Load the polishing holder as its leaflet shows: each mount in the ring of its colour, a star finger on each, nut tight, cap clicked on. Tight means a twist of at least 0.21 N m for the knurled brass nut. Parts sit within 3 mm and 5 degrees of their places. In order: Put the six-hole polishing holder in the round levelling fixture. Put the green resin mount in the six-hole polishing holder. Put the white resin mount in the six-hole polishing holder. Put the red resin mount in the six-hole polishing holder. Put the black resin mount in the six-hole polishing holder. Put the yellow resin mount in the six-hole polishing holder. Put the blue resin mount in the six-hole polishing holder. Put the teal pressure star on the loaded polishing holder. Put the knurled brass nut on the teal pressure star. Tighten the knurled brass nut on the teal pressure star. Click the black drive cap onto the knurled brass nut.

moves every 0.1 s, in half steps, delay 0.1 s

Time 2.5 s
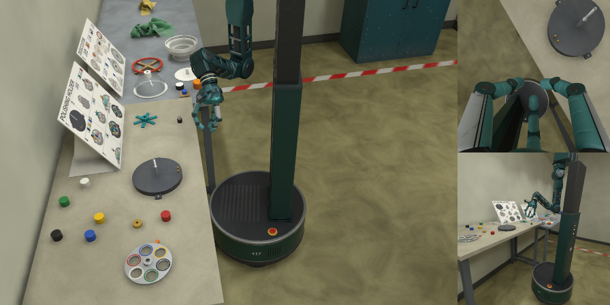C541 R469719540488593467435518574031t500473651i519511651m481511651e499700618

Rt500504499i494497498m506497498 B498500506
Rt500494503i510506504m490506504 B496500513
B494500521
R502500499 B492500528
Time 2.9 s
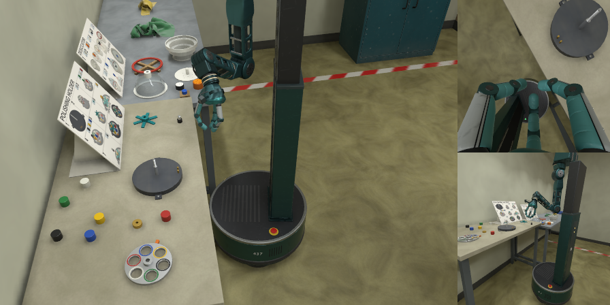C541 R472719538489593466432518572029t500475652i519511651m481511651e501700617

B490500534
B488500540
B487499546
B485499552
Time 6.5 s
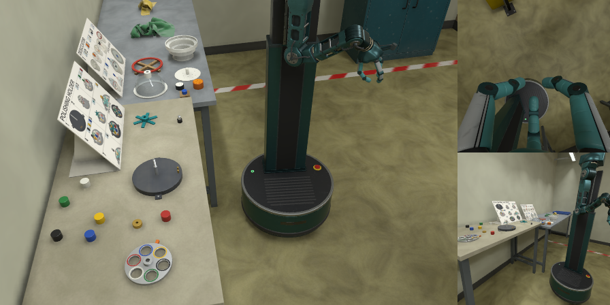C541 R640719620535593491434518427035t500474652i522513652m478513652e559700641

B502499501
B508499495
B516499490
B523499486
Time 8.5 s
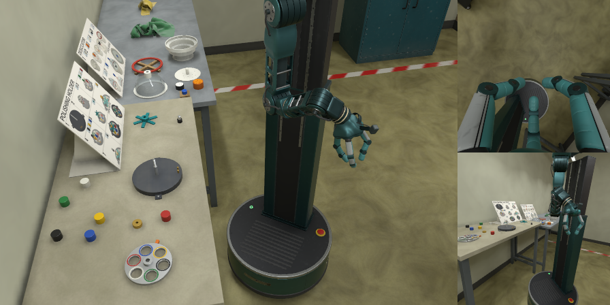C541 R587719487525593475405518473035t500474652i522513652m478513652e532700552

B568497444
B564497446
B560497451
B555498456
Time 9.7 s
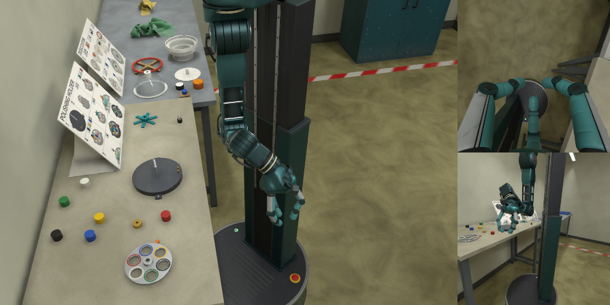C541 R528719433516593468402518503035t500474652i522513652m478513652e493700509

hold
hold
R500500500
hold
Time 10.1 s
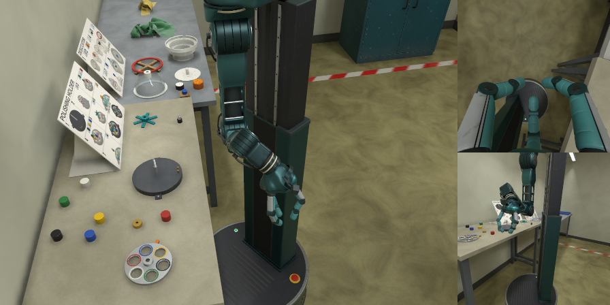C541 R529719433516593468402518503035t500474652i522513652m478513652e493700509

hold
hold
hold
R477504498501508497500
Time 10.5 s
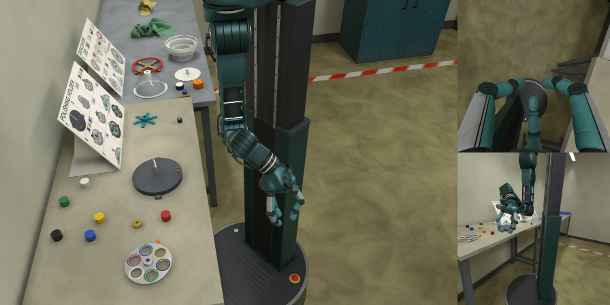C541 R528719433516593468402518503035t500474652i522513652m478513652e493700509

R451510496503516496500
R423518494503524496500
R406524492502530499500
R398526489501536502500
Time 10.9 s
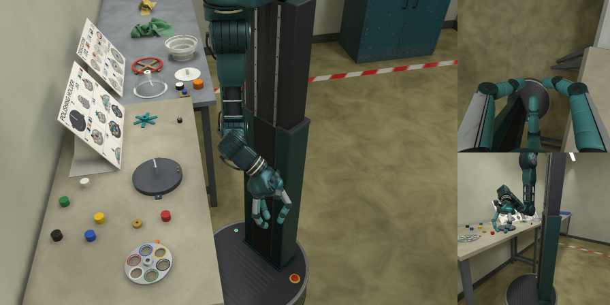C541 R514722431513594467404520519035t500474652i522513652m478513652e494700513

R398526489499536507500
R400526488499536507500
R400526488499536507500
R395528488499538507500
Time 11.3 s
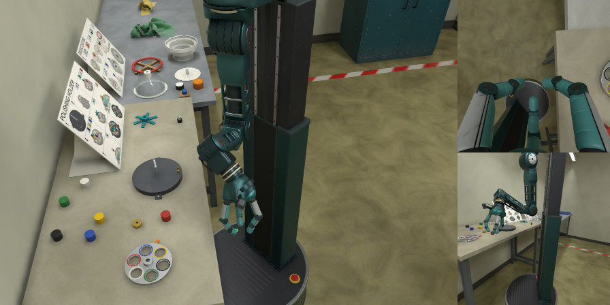C541 R493727429502594465411517542035t500474652i522513652m478513652e497700515

R393528487498538505500
R392528486497538504500
R391528484499538503500
R390528482499538503500
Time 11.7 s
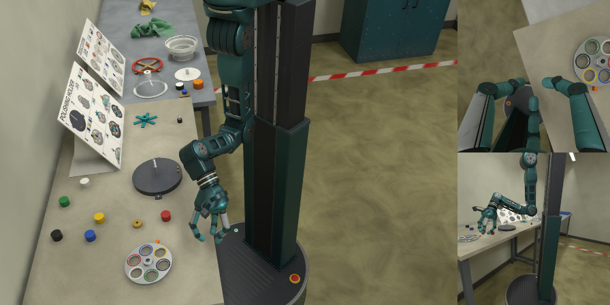C541 R471733426491593465425517564035t500474652i522513652m478513652e497700511

R393526483501538502500
R393524483503538501500
R391522484504538498500
R391520484504536495500
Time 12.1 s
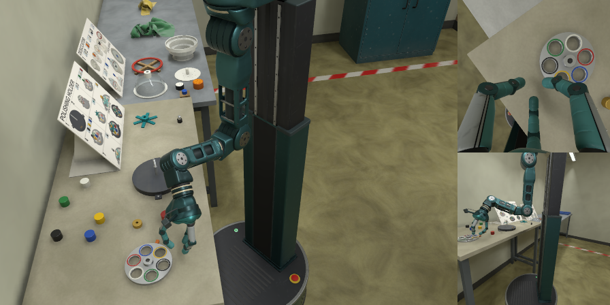C541 R449738422483594470445516582035t500474652i522513652m478513652e491700502

R397518483504534494500
R415514487504528494500
R437510492502520495500
R467504497501510497500
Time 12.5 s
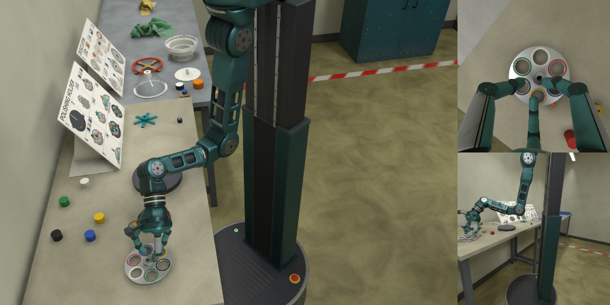C541 R431742419483596476463516591035t500474652i522513652m478513652e482699494

hold
hold
R502500499
R501502497502500499500
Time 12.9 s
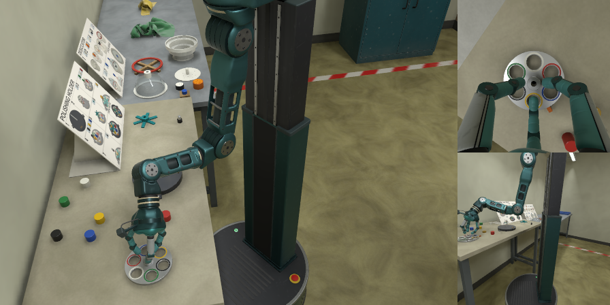C541 R430742419483596476464516592035t500474652i522513652m478513652e481699493

R498508496513500491500
R497516495524500481500
R493524490530500476500
R494530492530500476500
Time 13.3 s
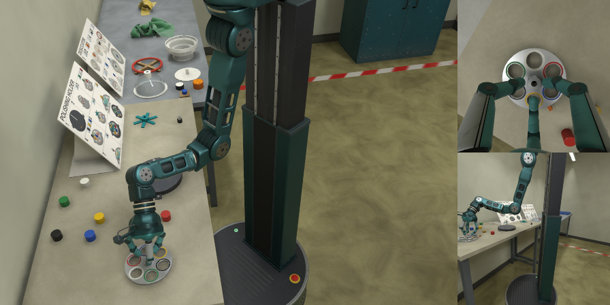C541 R429745419493599490465507594035t500474652i522513652m478513652e474696486

R497526495521500485500
R499518498
R501510502502500499500
R501502502
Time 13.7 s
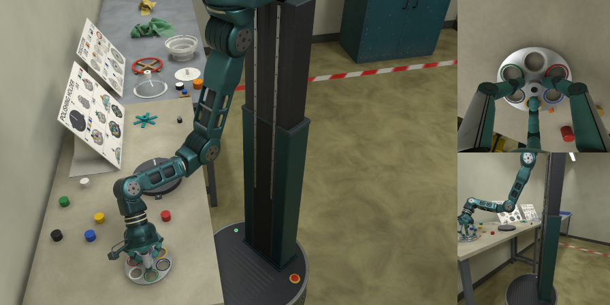C541 R429749418500600500466500594035t500474652i522513652m478513652e470694481

hold
hold
hold
hold
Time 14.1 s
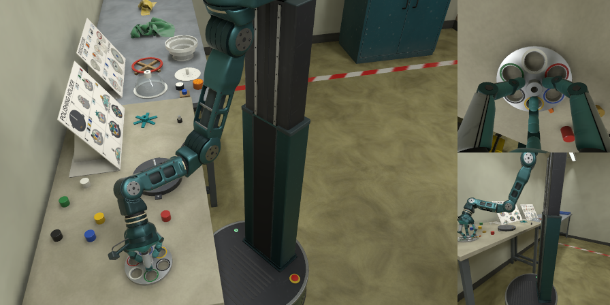C541 R429749418500600500466500594035t500474652i522513652m478513652e470694481

Rt500505500i496498500m504498500
Rt500511500i491495500m509495500
Rt500511500i491495500m510495500
Rt500506497i491495496m508495496
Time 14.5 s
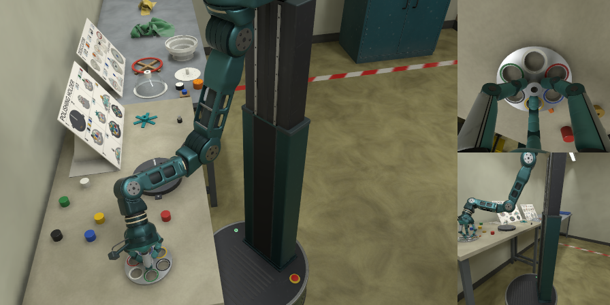C541 R429749418500600500466500594026t500480654i519511654m481511653e470694481

Rt500516490i477487485m521488486
Rt500527481i465480471m533481472
R501488502t500523486i471483478m528484479
R502468508498502501500t500520488i473484481m526485482
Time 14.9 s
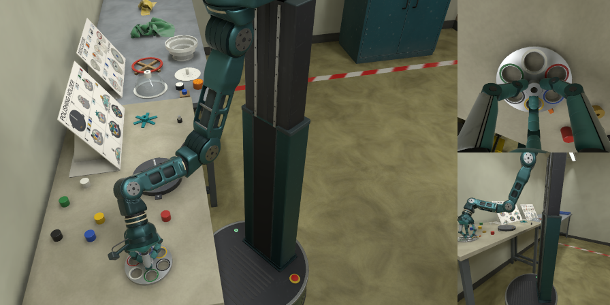C541 R429749419500600500465500594023t500481651i518510652m483510651e470694482

R504450521494508505500t500522487i471483479m528484480
R507444541485518510500t500525485i468482475m531482476
R513450561480524514500t500527483i465480471m534480472
R514448571479526515500t500529482i464479469m536479470
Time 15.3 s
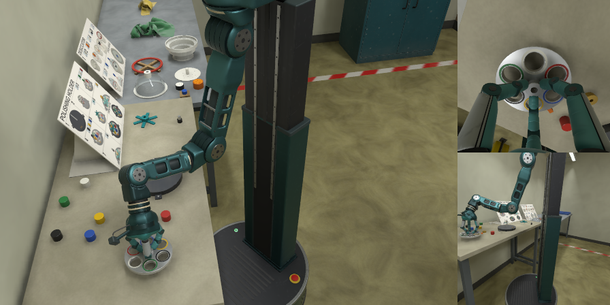C541 R430741424495600494473505596023t500481651i518510652m483510651e474696487

R513454574479526515500
R510462573479528515500t500528482
R509468574480528514500
R508468577483530515500
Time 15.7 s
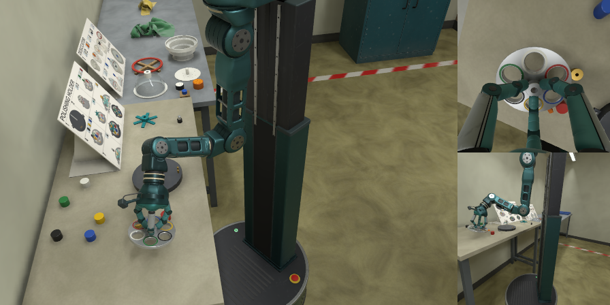C541 R432733441481596479493520598023t500481651i517510651m483510651e494700505

R506468582486530512500
R503468590493532504500
R499466595497536499500
R497468596501536497500
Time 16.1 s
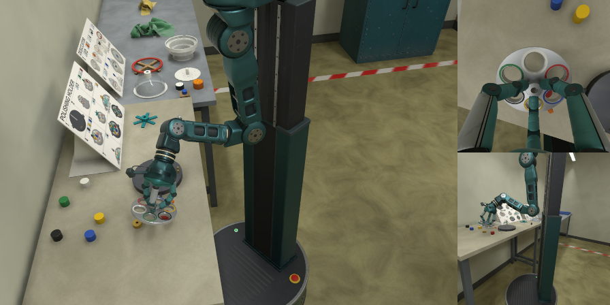C541 R432728456473594477511527596023t500481651i517510651m483510651e506699511

R495470595502536499500
R493470596502536499500
R488470591504536495500
R486472586507532487500
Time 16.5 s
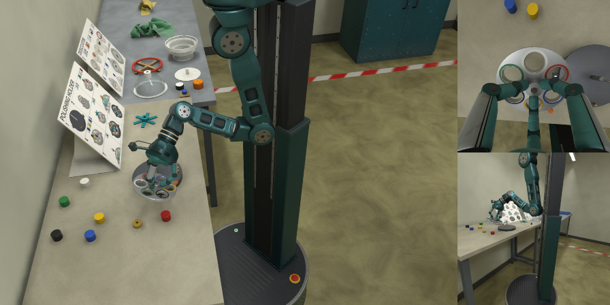C541 R430722476469594485536526590023t500481651i517510651m483510651e515698508

R481476582509530482500
R479478578509530478500
R478480576508530476500
R478482576506528477500
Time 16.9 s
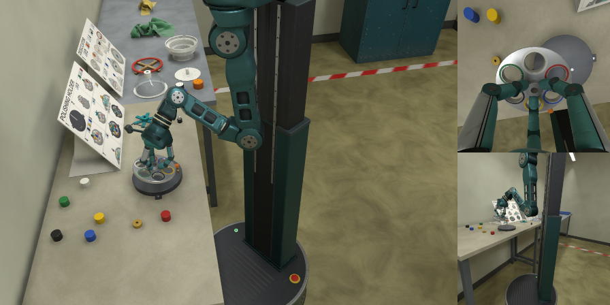C541 R427718492480598495557516581023t500481651i518510651m483510651e507699504

R476492577503528476500
R474500576502528474500
R477514561503524479500
R488526538501514488500
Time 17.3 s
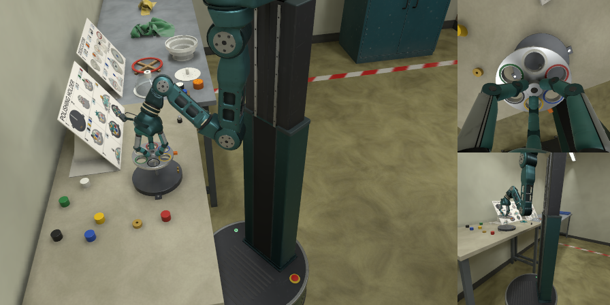C541 R421719509498600500575502567023t500481651i518510651m483510651e488700506

R497528515500506496500
hold
R502498499
hold
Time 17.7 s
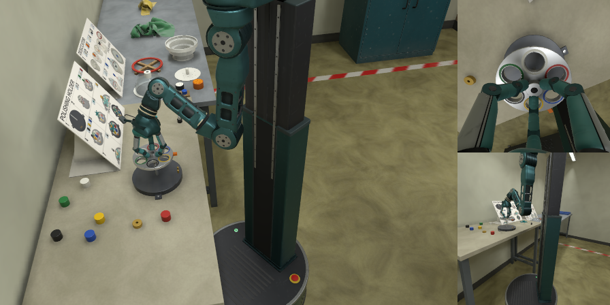C541 R421723511500600500576500565023t500481651i518510651m483510651e489700506

hold
R498500501503498496500
R500504500504498495500
R500512500504498495500t500527484i463479469m536479469
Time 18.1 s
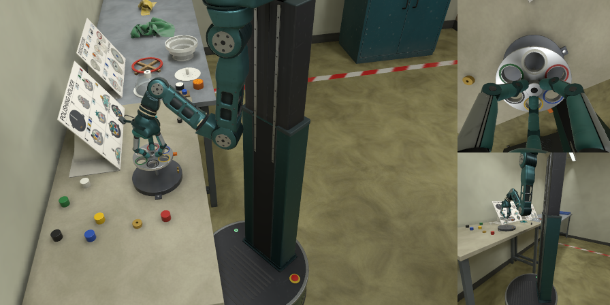C541 R421724511502600501576498565023t500481651i518510651m483510651e488700506

R502520499
R502530499
R502538499
R500538500
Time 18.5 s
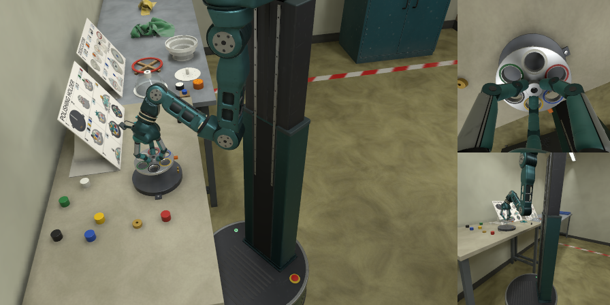C541 R421731511503600502575496566023t500481651i517510651m483510651e491700506

R502534499
R500530500
R502530499
R500526500
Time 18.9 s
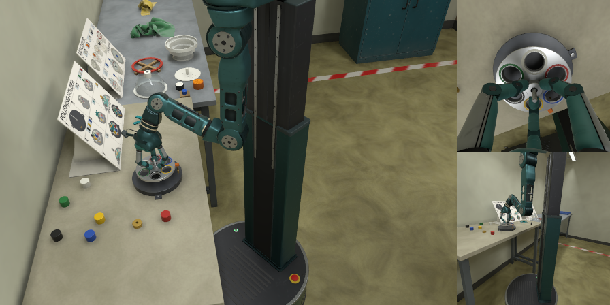C541 R421738511503600502575496566023t500481651i517510651m483510651e493700505

R501520502
R501516502
R500514500
hold
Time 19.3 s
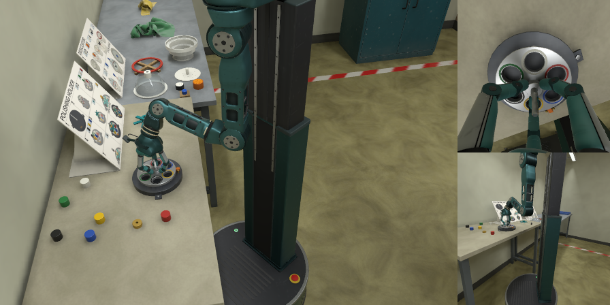C541 R421744511503600502575497566023t500481651i517510651m483510651e495700504

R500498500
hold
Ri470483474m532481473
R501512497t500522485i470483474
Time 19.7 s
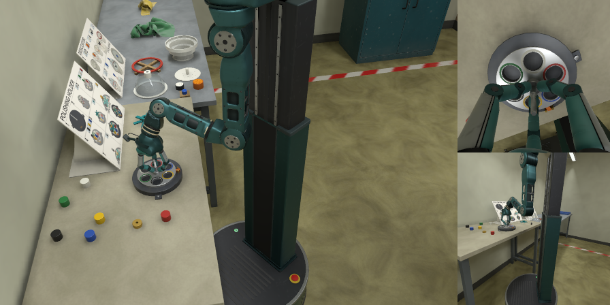C541 R421743511501600502575497566014t500486649i513508649m485509650e495700505

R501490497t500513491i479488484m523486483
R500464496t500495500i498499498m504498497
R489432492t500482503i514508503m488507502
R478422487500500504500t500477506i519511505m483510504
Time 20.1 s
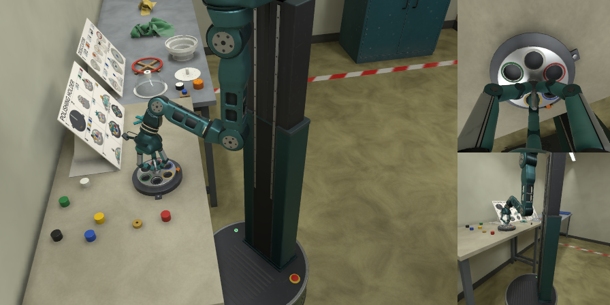C541 R420739511503600502575497566008t500487647i509505646m489506647e494700505

R452462477499502516500t500484504i519511505m481511505
R426508466497504529500i509505502m491505502
R413530461496506536500i502501500m498501500
R413530461495506539500
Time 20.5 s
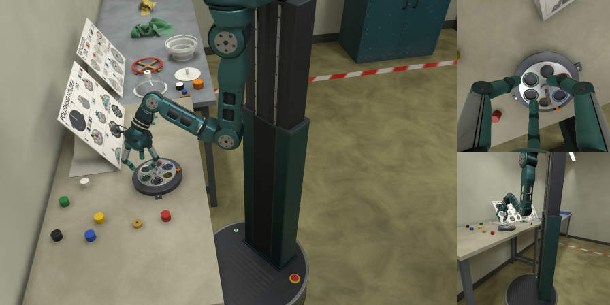C541 R406734504486599501576511564051t500466652i529517652m470517653e490700505

R415524465494506541500
R415522465493506539500
R407520462492506529500
R397518461491506518500
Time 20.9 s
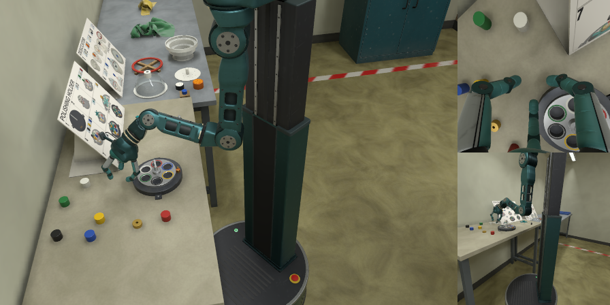C541 R388738496462593497574532559051t500466652i529517652m471517652e487700505

R391516462489508510500
R390514460488508506500
R392510461482508505500
R395506462479506502500
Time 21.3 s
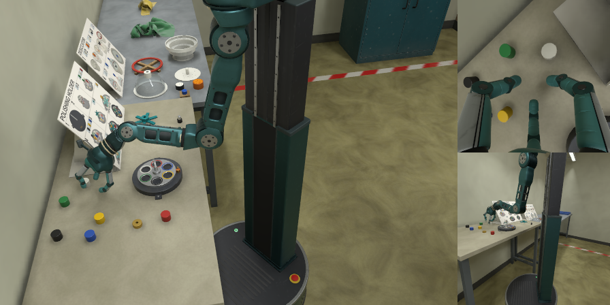C541 R365741488458590491575540552051t500466652i529517652m471517652e469697504

R396504463479506499500
R400502466480506497500
R418502472485506497500
R441502481489504497500
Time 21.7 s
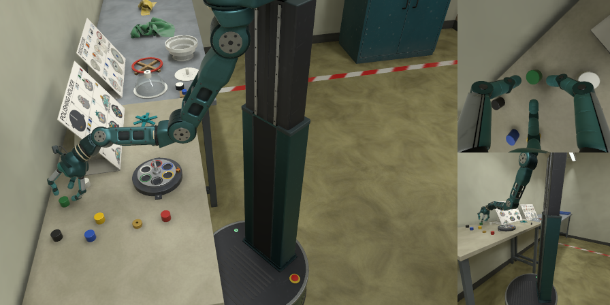C541 R347741481459589481578545544051t500466652i529517652m471517652e453690503

R469502489
hold
hold
R501500502500502500500
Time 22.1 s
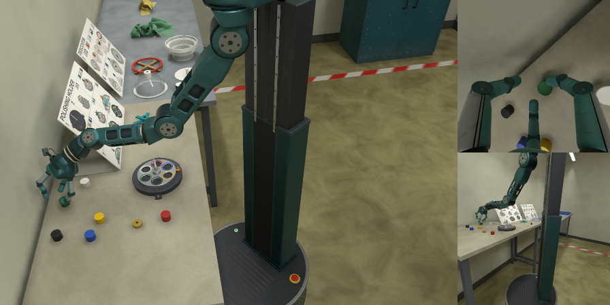C541 R342741478460589479579545542051t500466652i529517652m471517652e443684502

hold
hold
R500508500
R500516500
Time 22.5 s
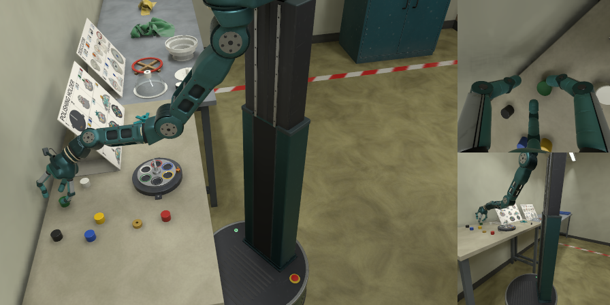C541 R342742479460589479579545541051t500466652i529517652m471517652e443684502

R500524500
R500526500
R500524500
R500516500
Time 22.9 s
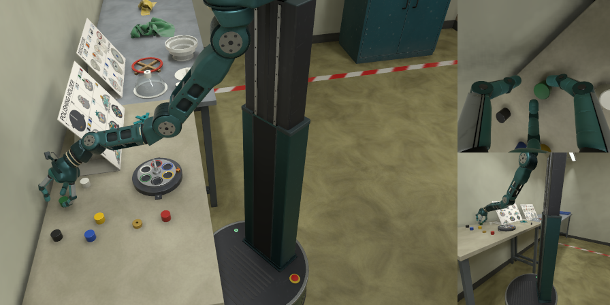C541 R342746479460589479579545541051t500466652i529517652m471517652e442683502

R500508500
hold
hold
Rt500502500i498499500m502499500
Rt500505500i493496500m507496500
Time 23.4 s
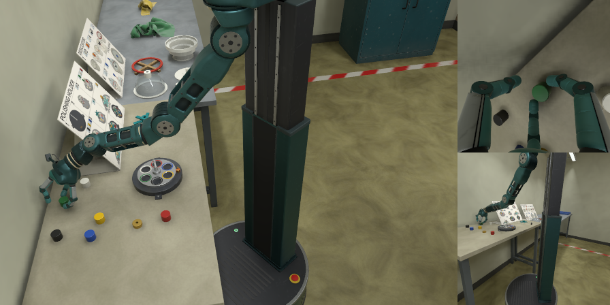C541 R342748479460589479579545541050t500466652i529517652m471517652e441682502

Ri496498500m508495500
Rt500505500i496498500m504498500
Rt500505500i496498500m503498500
Rt500502500i499499500m500500501
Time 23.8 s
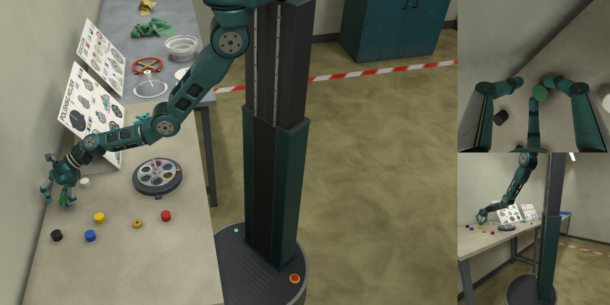C541 R342748479460589479579545541038t500472652i524514652m477513652e441682502

Rt500506497i491495496m510494496
Rt500514493i480489489m521488489
Rt500519491i474485485m527485484
Rt500514494
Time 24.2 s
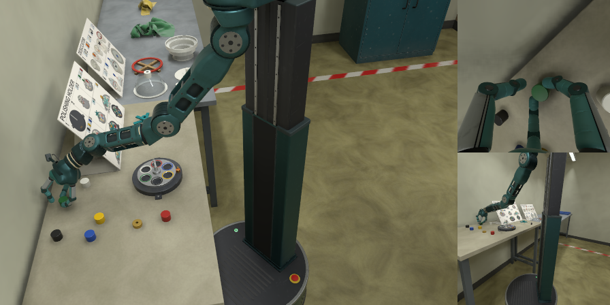C541 R342748479460589479579545541030t500479649i522513651m479512652e441682502

Rt500505498i476486487m524486486
Rt500497502i479488489m521488488
R501498502t500483509i499500502m499501502
R511486503
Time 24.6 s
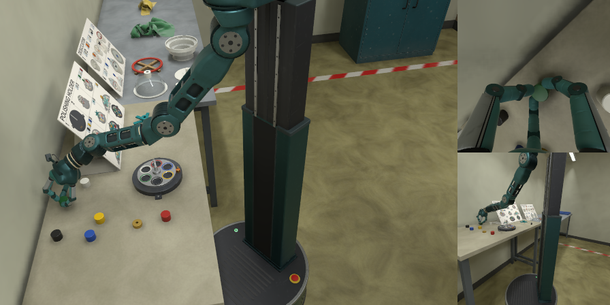C541 R342748479460589479579545541021t500492644i522512651m480512651e441682502

R527476509
R558476517504504503500i497498500
R586484528508510503500m502499499
R606488531510512502500i497498499
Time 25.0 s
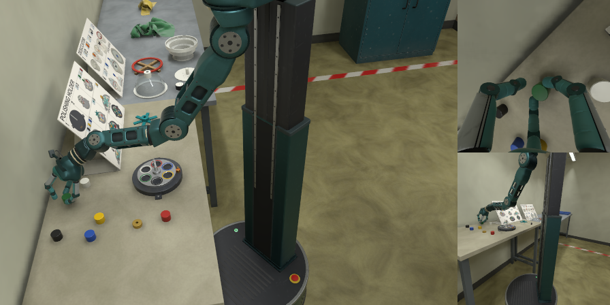C541 R349744482459589482579545540035t500476653i523513654m477513654e456692503

R608486530511512499500i496498499
R606486531512512496500i496498498m503498498
R604482532510512497500m504498498
R605480534504512495500i496498498
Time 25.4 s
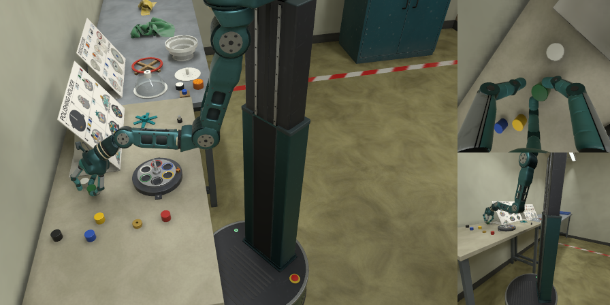C541 R368741488458590491583543537034t500476653i522513654m477513653e473698504

R605476534498510496500m504497498
R604478537493508499500m505497498
R604482537489508501500i496498498
R601490536487508502500m505497498
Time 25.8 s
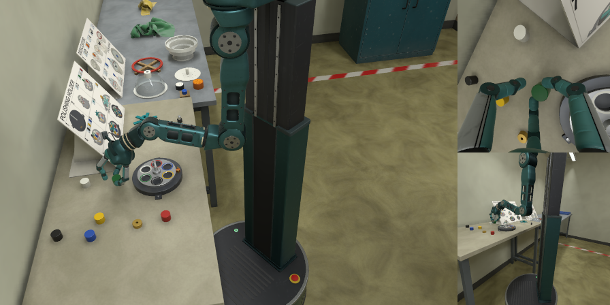C541 R392736496458590493586542530034t500476653i522513653m478513653e500700505

R593498533488506504500i495497498
R569512525492504502500m506497498
R539524516i495497498
R514520506m506496498
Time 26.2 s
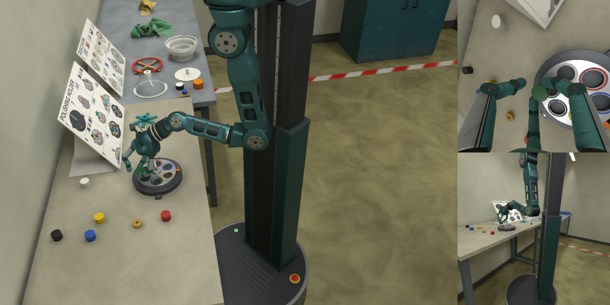C541 R408736502456589488586546523034t500476653i522513653m478513653e513698501

hold
R500502500i494497498m507496498
hold
hold
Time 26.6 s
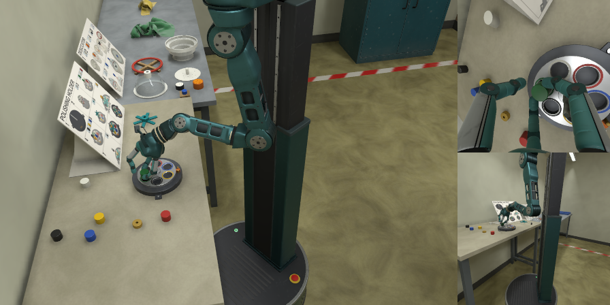C541 R410739503456589488586545523033t500476653i522513653m478513653e515697500

hold
Ri493496497
Rm507496497
R497502499
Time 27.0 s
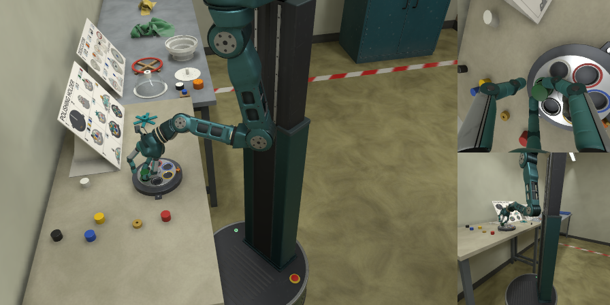C541 R410739503456589488586545523033t500476653i522513653m478513653e515697500

R496506500
R497510499i493496497m508496497
R500514500
R500516500i492496497
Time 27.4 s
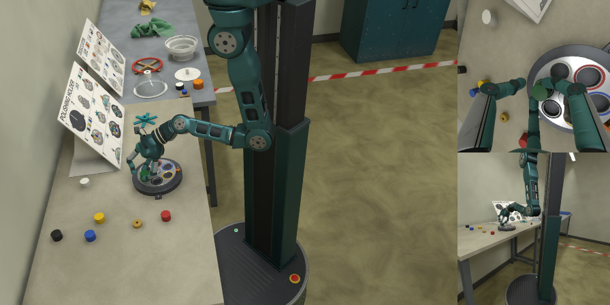C541 R410741503456589488586545523033t500476653i522513653m478512653e515698500

R500516500
R500514500
Ri492495497
Rm508495497
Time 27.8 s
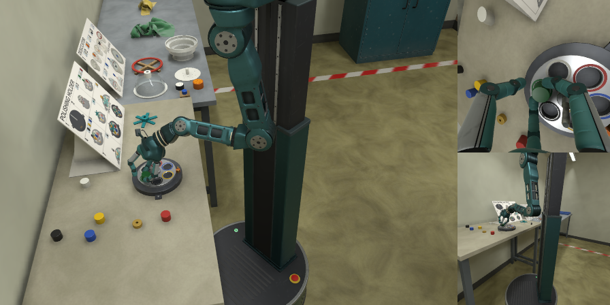C541 R410743503456589488586545523033t500476653i522513652m479512652e515698500

hold
Ri492495497
R497502499499500498500
R494496496502500486500i491495497
